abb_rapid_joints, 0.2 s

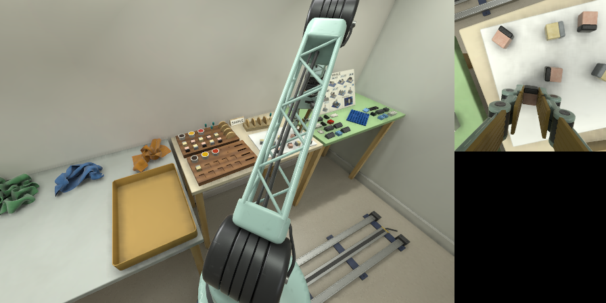R joints 92 55 75 0 50 -25, 1 -949 55, 0 0 -100, 91 40 0, 24. Torso joints 101. Base. Camera 14 134 738, 31 -68 -67, -91 -41 0
MoveAbsJ [91.7,55.3,74.8,-0.3,49.7,-25.3], vmax, fine, tool0;
g_MoveTo 24.1;
Set_torso [101.5];
Set_base [0.0,0.0,0.0];

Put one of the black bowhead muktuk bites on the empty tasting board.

MoveAbsJ [91.0,52.1,77.6,-0.3,50.2,-25.4], vmax, fine, tool0;
g_MoveTo 24.0;
Set_base [-0.1,0.0,0.0];
